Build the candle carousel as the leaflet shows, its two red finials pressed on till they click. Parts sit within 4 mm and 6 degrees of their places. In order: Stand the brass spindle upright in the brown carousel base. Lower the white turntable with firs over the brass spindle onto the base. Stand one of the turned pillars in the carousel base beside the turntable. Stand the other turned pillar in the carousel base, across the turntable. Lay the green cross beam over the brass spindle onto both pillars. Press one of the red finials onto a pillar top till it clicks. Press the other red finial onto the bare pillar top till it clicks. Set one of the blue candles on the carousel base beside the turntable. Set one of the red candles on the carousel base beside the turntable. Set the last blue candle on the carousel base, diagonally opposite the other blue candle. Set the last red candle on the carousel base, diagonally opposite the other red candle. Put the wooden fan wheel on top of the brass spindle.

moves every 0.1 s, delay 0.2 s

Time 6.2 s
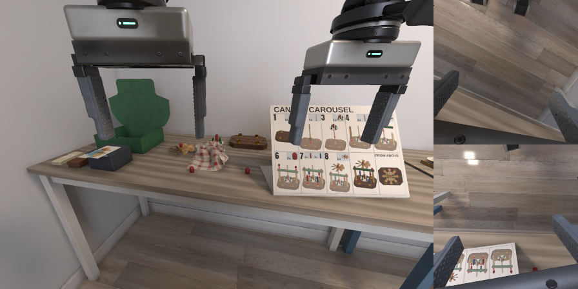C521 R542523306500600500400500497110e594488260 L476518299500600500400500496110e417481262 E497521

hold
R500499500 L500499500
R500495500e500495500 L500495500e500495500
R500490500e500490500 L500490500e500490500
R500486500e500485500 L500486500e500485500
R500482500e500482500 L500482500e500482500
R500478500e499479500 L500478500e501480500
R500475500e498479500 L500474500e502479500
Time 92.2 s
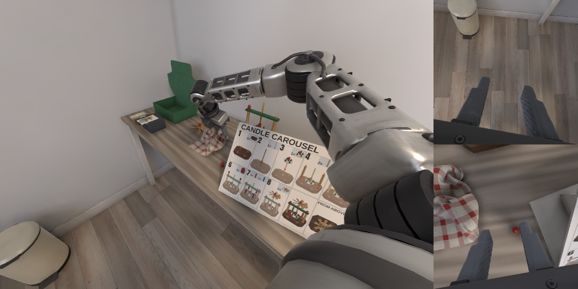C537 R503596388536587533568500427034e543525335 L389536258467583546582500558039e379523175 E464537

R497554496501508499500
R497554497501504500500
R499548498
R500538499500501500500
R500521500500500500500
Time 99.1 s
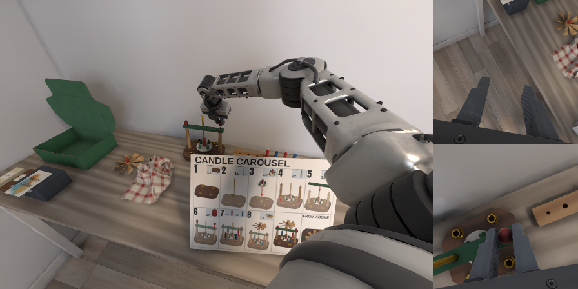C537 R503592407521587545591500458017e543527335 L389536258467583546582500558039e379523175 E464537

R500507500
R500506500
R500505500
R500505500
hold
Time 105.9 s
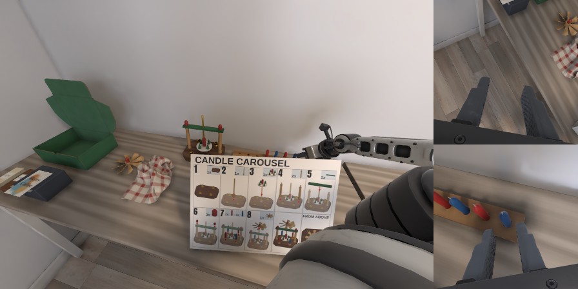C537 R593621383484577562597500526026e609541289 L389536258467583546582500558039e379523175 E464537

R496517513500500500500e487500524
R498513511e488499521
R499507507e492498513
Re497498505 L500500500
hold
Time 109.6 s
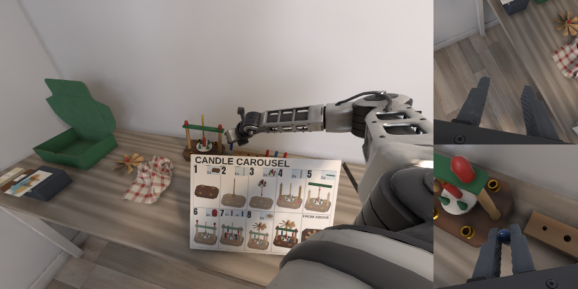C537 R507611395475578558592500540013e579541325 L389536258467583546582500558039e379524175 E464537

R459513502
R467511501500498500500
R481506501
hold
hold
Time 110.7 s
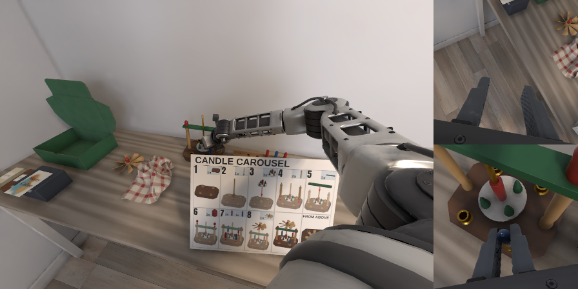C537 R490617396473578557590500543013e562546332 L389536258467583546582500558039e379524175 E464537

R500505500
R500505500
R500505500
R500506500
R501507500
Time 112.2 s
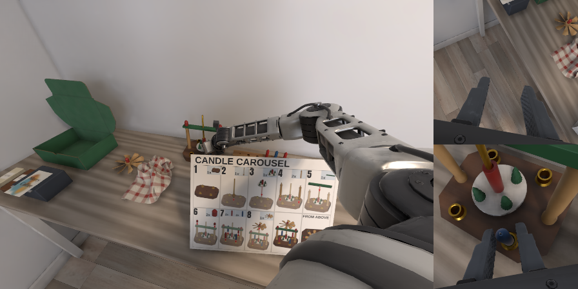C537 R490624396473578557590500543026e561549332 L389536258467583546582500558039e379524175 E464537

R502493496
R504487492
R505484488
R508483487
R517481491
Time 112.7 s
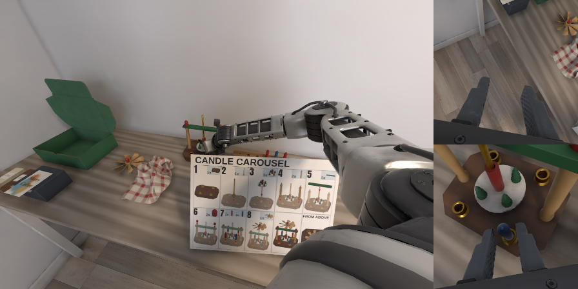C537 R492618392472578557590500543026e565547331 L389536258467583546582500558039e379524175 E464537

R527480495499499499500
R538483503498498499500
R546487510498497499500
R550489513498497499500
R551490513498497499500
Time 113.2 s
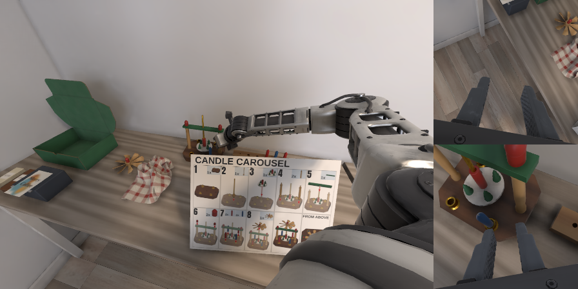C537 R511609392472579554589500546026e580541324 L389536258468583546582500558039e379524175 E464537

R551492511498497499500
R552494508497497498500
R553498505497497498500
R553502501498497498500
R553506497498497498500
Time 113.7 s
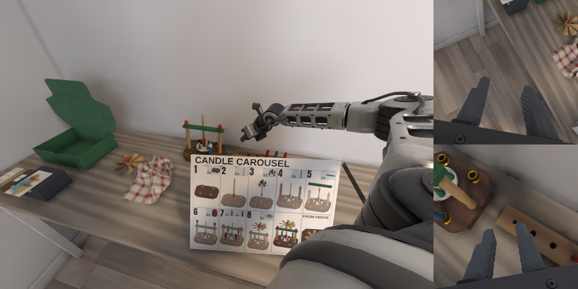C537 R537606396471582549586500550026e593538314 L389536258468583546582500558039e379524175 E464537

R552509494498497498500
R551512491498497499500
R550514488497497499500
R550515486497497498500
R549516486498497498500e509501487 Le500499500
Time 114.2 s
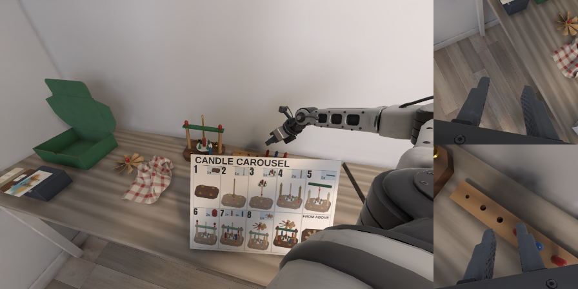C537 R565611392471585544584501555026e601536305 L389536258468583546582500558039e379524175 E464537

R543514488499498498500e507503490
R533511491499498499500
R520507494
hold
hold
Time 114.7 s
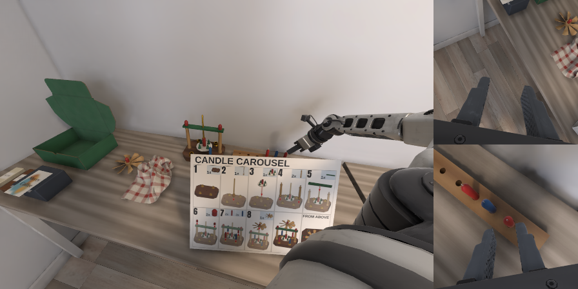C537 R585617386471586541582500558026e604536300 L389536258468583546582500558039e379523175 E464537

hold
hold
R497508503
R494516507
R493520510
R493521510
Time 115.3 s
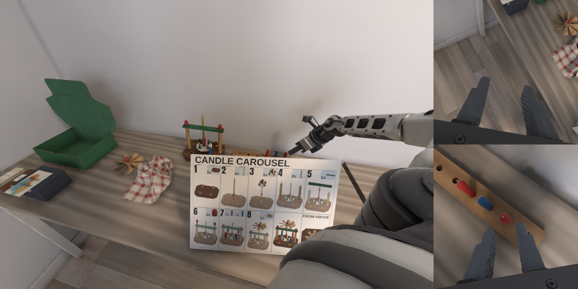C537 R584620387471587541582500558026e602537303 L389536258467583546582500558039e379523175 E464537

R493519508
R494515507
R498508504
hold
R500500500
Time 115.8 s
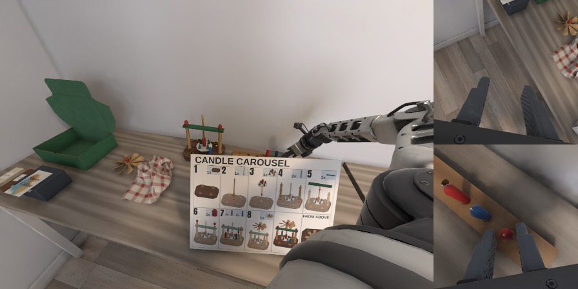C537 R581629392471587541582500558026e596540311 L389536258468583546582500558039e379523175 E464537

R499500500500500500474
hold
hold
hold
hold
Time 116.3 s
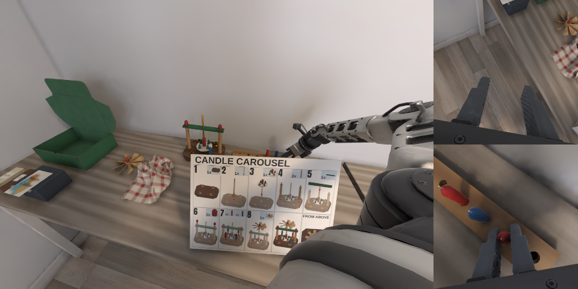C537 R581629392471587541582500558013e596540311 L389536258467583546582500558039e379523175 E464537

hold
R500493500
R501486500
R501482500
R500480500
R499472500
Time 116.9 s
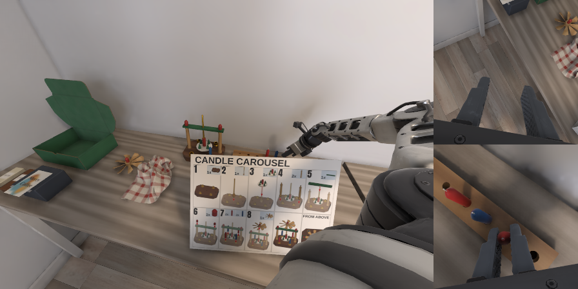C537 R581625392471587541582500558013e598538308 L389536258467583546582500558039e379523175 E464537

R497465499499500500500
R486462498
R473464496500501500500
R461470495500502500500
R455475494500502500500
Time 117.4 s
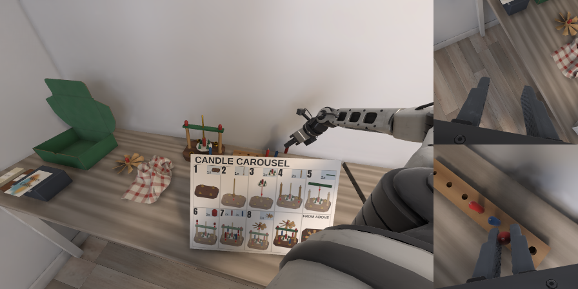C537 R575607391472587541582500557013e603536301 L389536258467583546582500558039e379523175 E464537

R452477494500502500500
R452478493500502500500
R452479494500502501500
R451481495500502501500
R449484496499502500500
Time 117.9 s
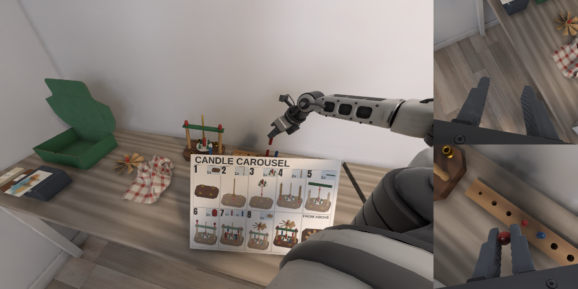C537 R552595388473587542584499554013e601535304 L389536258467583546582500558039e379523175 E464537

R448488498499502500500
R448492501500503500500e475497526 Le500501500
R448497503
R447501505501502500500
R448508506500503500500
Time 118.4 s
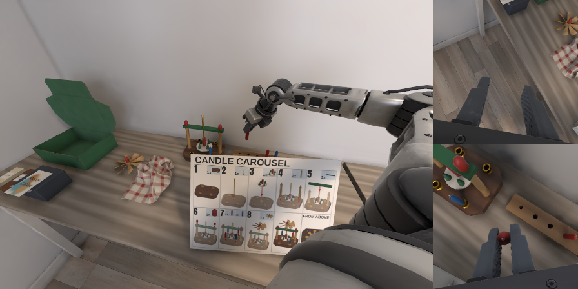C537 R524588388475587543586500551013e589535317 L389536258467583546582500558039e379523175 E464537

R450511509
R451515511500502501500
R452519512500502501500
R453521513500502500500e452504517
R454522514500502500500
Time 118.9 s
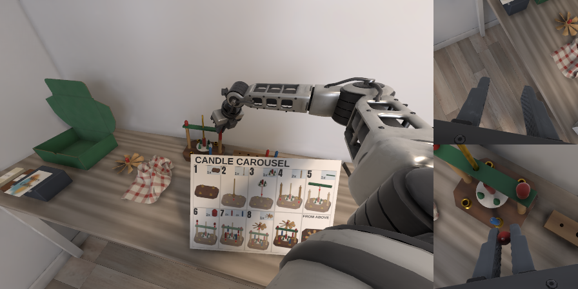C537 R494595393477587543588500547013e567537331 L389536258467583546582500558039e379523175 E464537

R454522514501502500500
R456526512501502500500
R460528512500502500500
R473531508
R487531504
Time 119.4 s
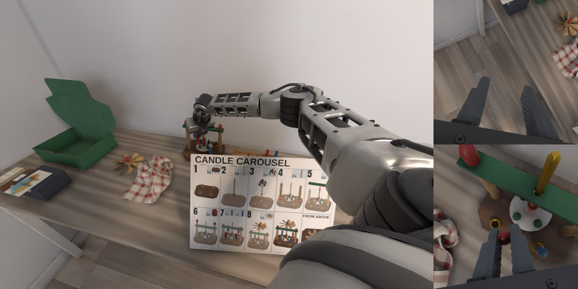C537 R471606400479587544590500544013e538543335 L389536258467583546582500558039e379523175 E464537

R497520502
R500507501
hold
hold
R501502501
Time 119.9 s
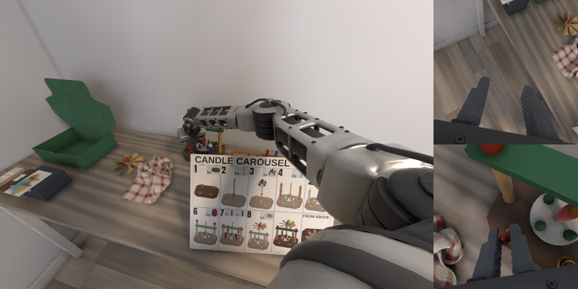C537 R466616402479587544590500543013e531548334 L389536258467583546582500558039e379523175 E464537

R501504501501500500500
R500505500
R500505500
R500505500
R500505500
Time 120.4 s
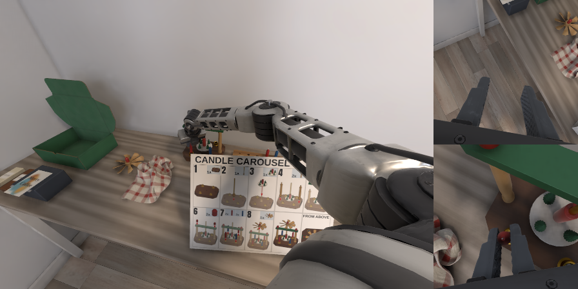C537 R466619402479587545590500543013e531549334 L389536258467583546582500558039e379523175 E464537

R500505500
R500505500
R500506500
R500506500
R500505500
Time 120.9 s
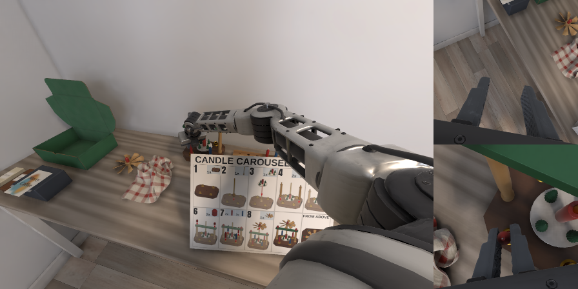C537 R466621402479587545590500543013e530550334 L389536258467583546582500558039e379523175 E464537

R500505500
R500504500
hold
hold
R500501500500500500513
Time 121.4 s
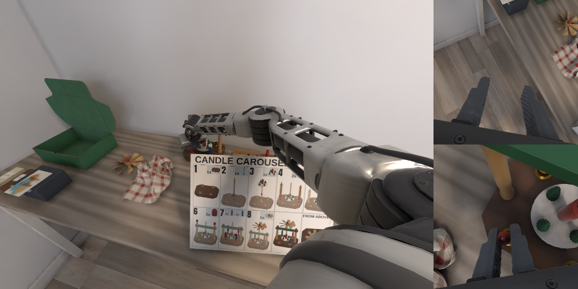C537 R466623402479587545590500543013e529552333 L389536258467583546582500558039e379523175 E464537

hold
hold
hold
R501496498
R503489495
R504483492
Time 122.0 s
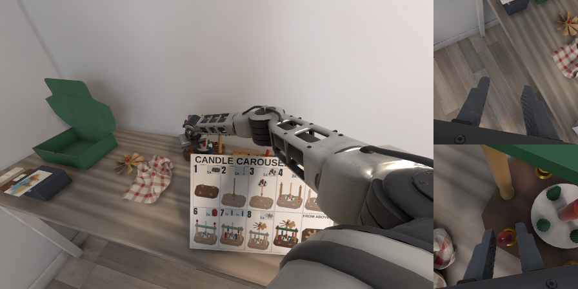C537 R466623402479587545590500543026e530551333 L389536258467583546582500558039e379523175 E464537

R505481490
R510480488499499500500
R519479487497495499500
R531481486496490498500
R542486486495486497500
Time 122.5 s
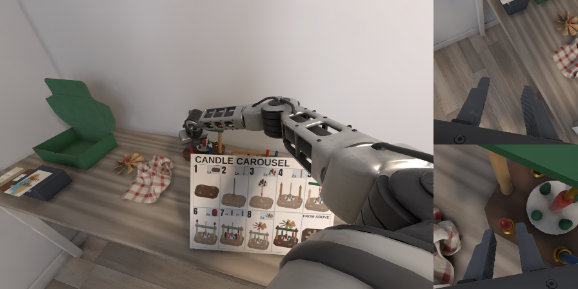C537 R470614396478587544590500545026e542544335 L389536258468583546582500558039e379523175 E464537

R548489486494483496500
R550490486493482495500
R551491487494482495500
R551492489494482495500e535491488
R552495491494482494500
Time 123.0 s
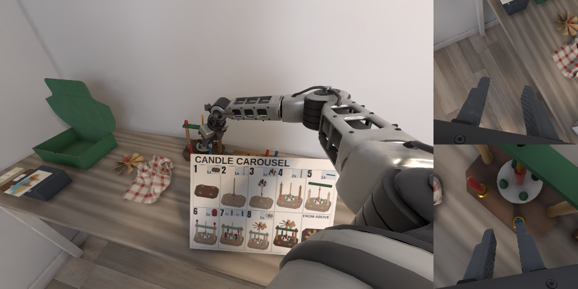C537 R497606388474593527571500570026e567540331 L389536258468583546582500558039e379523175 E464537

R551497493495482494500
R551500496496483493500
R552503500496483493500
R552506503497482493500
R552508506497482493500
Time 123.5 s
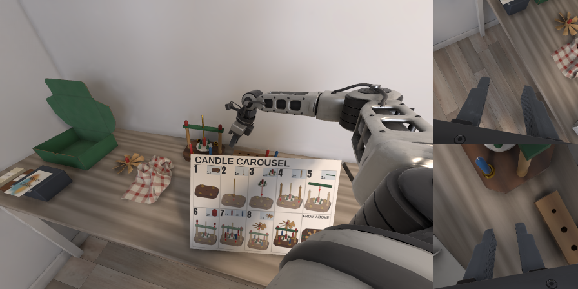C537 R522605385478597512548500588026e581538324 L389536258468583546582500558039e379523175 E464537

R552510508498482492500
R551512511498482492500
R551514512499482492500
R551515513499482492500
R549513512500484493500
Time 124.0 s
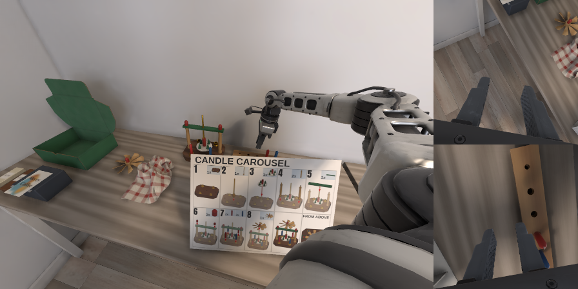C537 R550610388489599501516500599026e582539323 L389536258468583546582500558039e379523175 E464537

R542511511501486494500
R529507508501490495500
R513503504500495497500
hold
hold
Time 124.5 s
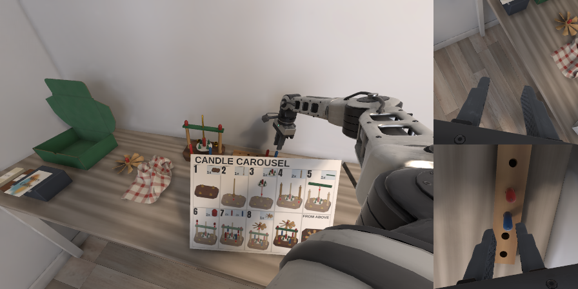C537 R571616393500600500491500600026e579542324 L389536258467583546582500558039e379523175 E464537

hold
R499509500
R499518500
R500523500
R500524500
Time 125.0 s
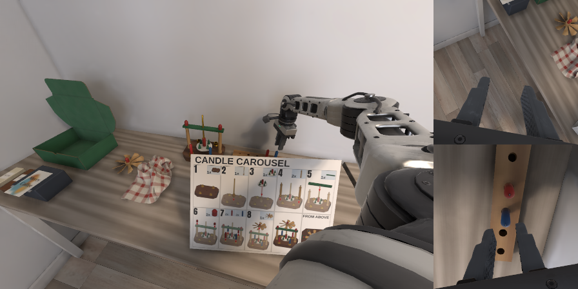C537 R571620393500600500491500600026e578543325 L389536258467583546582500558039e379523175 E464537

R500522500
R500517500
R500509500
R500503500
hold
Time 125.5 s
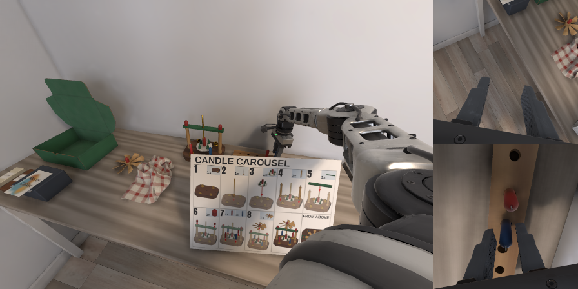C537 R572630393500600500491500600026e574548326 L389536258468583546582500558039e379523175 E464537

hold
R500500500500500500474
hold
hold
hold
hold
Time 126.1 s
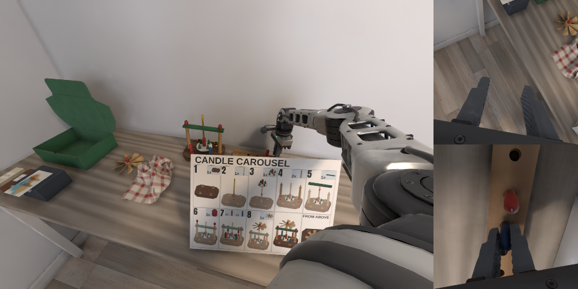C537 R572630393500600500491500600013e574548326 L389536258467583546582500558039e379523175 E464537

hold
R500493500
R500486500
R500482500e507488498
R500480499e509487496
R498474495e515485493
R498469489e522484488
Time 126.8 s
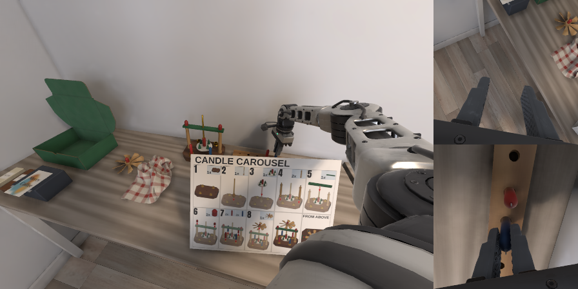C537 R571624393500600500491500600013e577544325 L389536258467583546582500558039e379523175 E464537

R496466479e530484480
R494466471e533486476
R494469472
R495476477
R497487487
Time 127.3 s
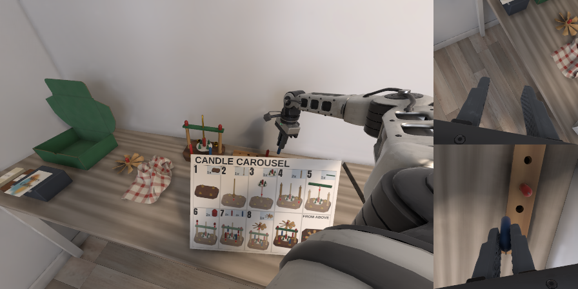C537 R569607383501600501491500600013e592537315 L389536258467583546582500558039e379524175 E464537

R499496496
hold
hold
B500500501
B498500507
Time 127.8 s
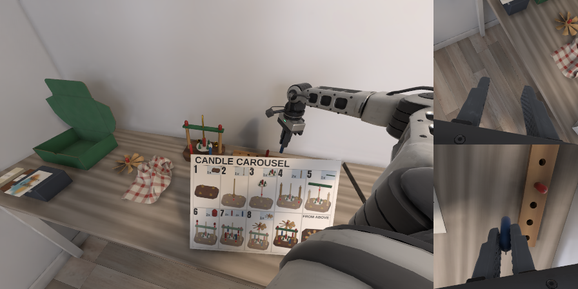C537 R568602379500600500491500600013e594536313 L389536258467583546582500558039e379524175 E464537

B495500520
R499500500 L500500499 B492500535
B489500548
R498499500 L499500499 B487499558
L500500499 B485499566
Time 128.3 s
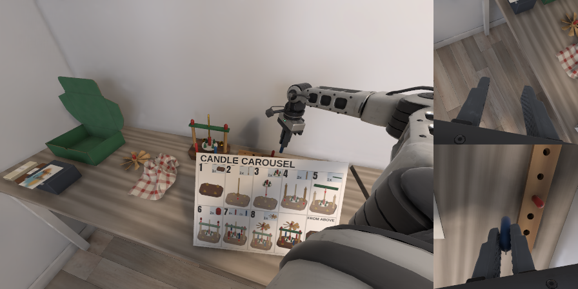C537 R568602379500600500491500600013e593536314 L389536258467583546582500558039e381524172 E464537

B483499571
R500500500 L500500499 B483499573
B484499571
B485499566
B487499558
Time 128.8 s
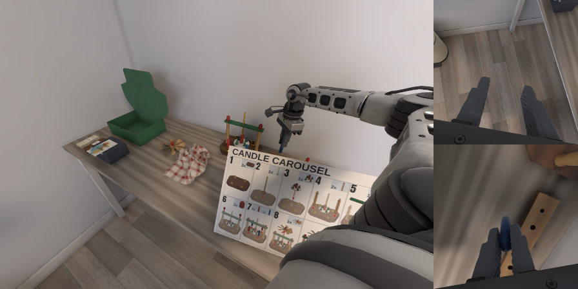C537 R568602379500600500491500600013e592536315 L389536257468583546582500558039e381524171 E464537

B489499548
B492500536
L500500501 B495500523
R501500500 L500500501
R502500500 L501500502 B507500500
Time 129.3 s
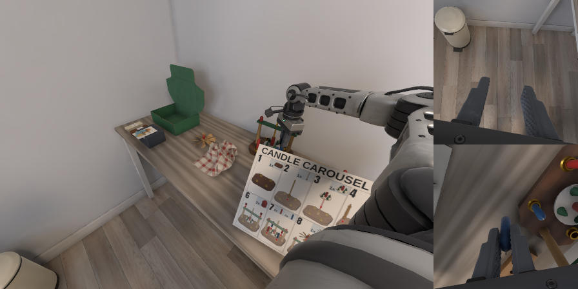C537 R568602379501600500491500600013e594536314 L389536257468583546582500558039e380524174 E464537

B519500498
B532500499
R498501502500500500500 B544500500
R499501501 B553500500
B558500500
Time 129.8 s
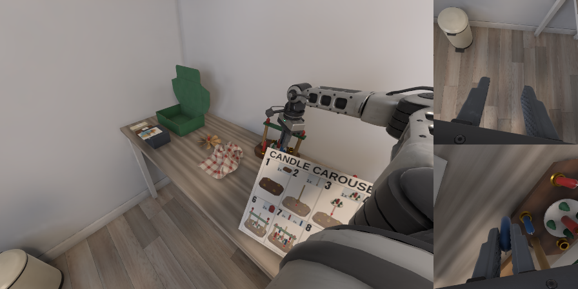C537 R568602379500600500491500600013e593536315 L389536258467583546582500558039e378524177 E464537

B562500499
B563500499
B561500499
B556500500
B549500500
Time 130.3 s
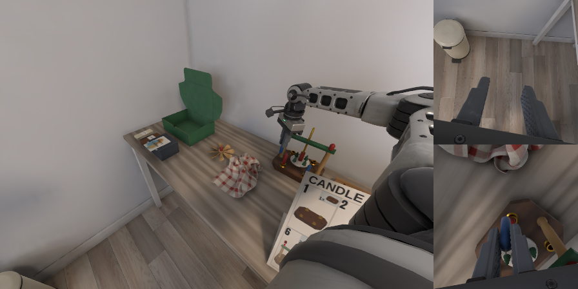C537 R568602379500600500491500600013e593536315 L390536258468583546582500558039e378523177 E464537

B540500499
B529500499
B516500500
hold
L501499498
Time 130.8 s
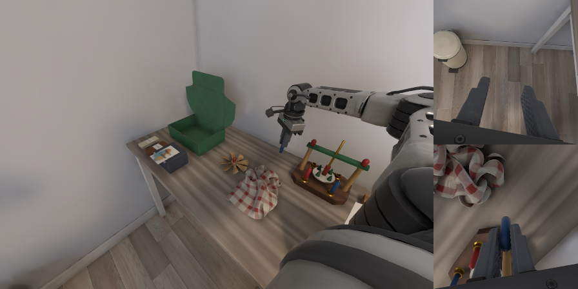C537 R568602379500600500491500600013e595536312 L390536258468583546582500558039e380523174 E464537

hold
hold
hold
hold
hold
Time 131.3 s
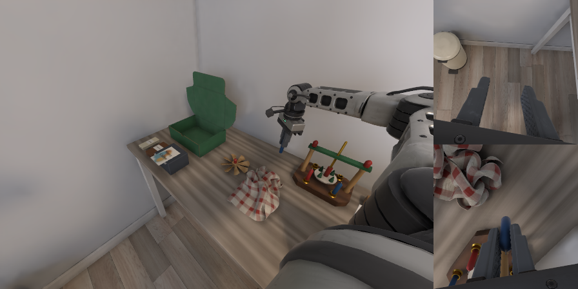C537 R568602379500600500491500600013e595536312 L389536258468583546582500558039e379524175 E464537

R510502507500494500500
R521503515500487500500
R527504519500484500500
R530505520500482500500
R532505518500481499500
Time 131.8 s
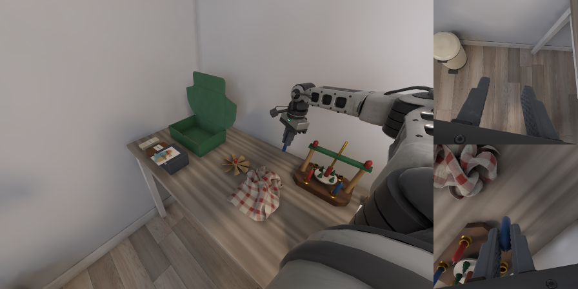C537 R577603385500600500473500596013e592536315 L389536258467583546582500558039e379524175 E464537

R532505514501480499500
R532505508501480500500
R534504502500481500500
R534504495500481499500
R534505489500481499500
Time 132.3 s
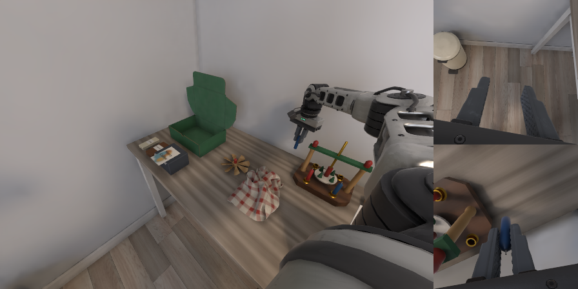C537 R595606389500600500440500580013e588538319 L389536258467583546582500558039e379524175 E464537

R535507486500481500500
R533511486500482500500
R524521489500486500500
R514528493500492499500
R506520498
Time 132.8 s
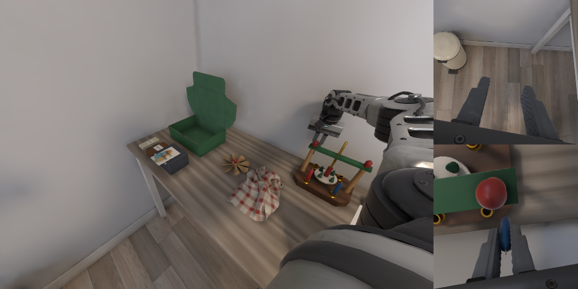C537 R610612383500600500420500560013e591540316 L389536258468583546582500558039e379524175 E464537

R501507500500499500500
hold
hold
hold
R501501498
R502501496
